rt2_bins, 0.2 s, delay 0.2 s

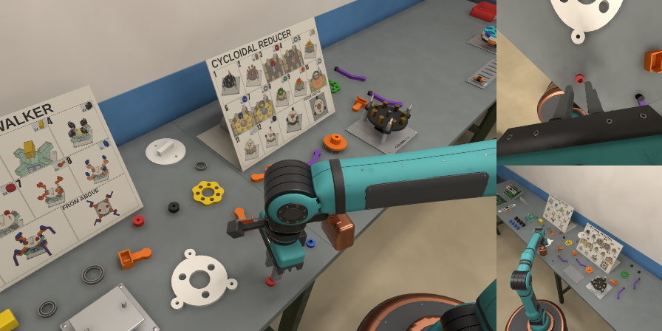R 302 495 56, 0 0 -100, 99 -13 0, 22. Base. Camera -38 772 741, 63 -36 -69, -43 -90 7

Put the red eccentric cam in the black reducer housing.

0 128 128 120 128 128 128 194 128 128 128
